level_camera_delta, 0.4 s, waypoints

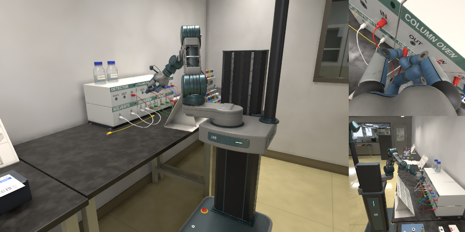R -163 255 1437, -66 72 20, 53 27 81, 0, tips 0 -26 161, 3 0 151, 0 -13 138, 23 0 98. Base. Camera 1250, -1 29 96, 100 2 0

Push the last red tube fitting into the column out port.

R494508504501501500500t500530485i486500490m500507506r500500500 B500500500
